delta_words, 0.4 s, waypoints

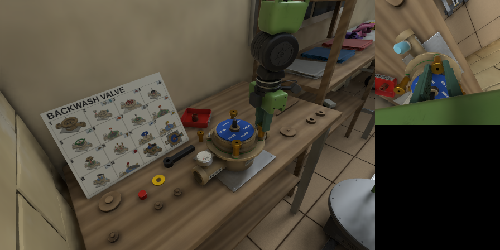R 197 391 506, 0 100 0, 29 0 -96, 26. Base. Camera 529, -6 57 82, 99 11 0

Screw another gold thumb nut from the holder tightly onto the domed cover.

R down 1 ccw 31 open 15 B500500500
